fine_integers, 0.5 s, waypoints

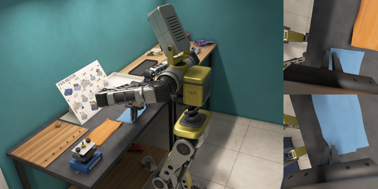R 312 -105 22, 1 26 -97, 100 -3 0, 9. L 305 91 23, 0 26 -97, 100 -2 0, 10. Base. Camera -476 1312 970, 44 -76 -47, -88 -47 -7
31172,-10506,2243,-21127,-20563,-2732,892,30512,9129,2261,-21075,-20555,-2711,1027,0,0,0

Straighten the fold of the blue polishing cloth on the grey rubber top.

31331,-10456,3213,-21131,-20574,-2731,1792,30666,9064,3186,-21070,-20571,-2722,1827,0,-1,-5
